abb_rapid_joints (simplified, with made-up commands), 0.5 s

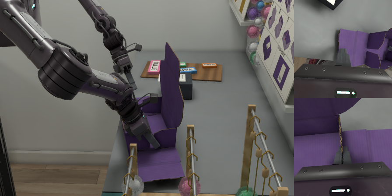R joints 54 41 -101 98 -21 -49 112, 479 -122 56, 53 4 -85, 9 -100 0, 2. L joints 62 73 -112 100 -12 4 119, 429 278 74, 36 -46 -81, 7 -85 51, 0. Torso joints 849. Base. Camera 386 -1223 767, 6 89 -44, 100 -7 -2
T_ROB_R: MoveAbsJ [53.9,41.4,-101.4,98.2,-21.5,-49.4,111.7], v10, fine, tool0;
T_ROB_R: g_MoveTo 2.4;
T_ROB_L: MoveAbsJ [61.7,72.9,-112.1,99.6,-11.8,4.1,118.6], v10, fine, tool0;
T_ROB_L: g_MoveTo 0.0;
Set_torso [849.3];
Set_base [0.0,0.0,0.0];

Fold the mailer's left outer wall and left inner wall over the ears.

T_ROB_R: MoveAbsJ [53.9,41.7,-101.2,98.8,-21.7,-49.6,111.9], v10, fine, tool0;
T_ROB_R: g_MoveTo 0.4;
T_ROB_L: MoveAbsJ [54.9,67.6,-112.6,89.0,-4.4,10.6,117.6], v150, fine, tool0;
